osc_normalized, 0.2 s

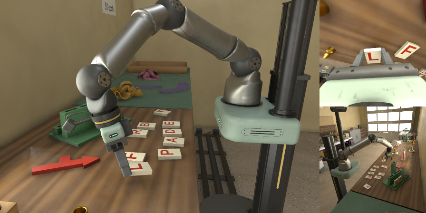R 418 461 56, -27 -3 -96, 39 -92 -8, 49. Base. Camera 275 971 374, 10 -95 -30, -99 -11 0

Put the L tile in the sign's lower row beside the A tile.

[0.147, -0.139, 0.128, 0.324, -0.215, 0.032, 0.29, 0.000, 0.000, 0.000]
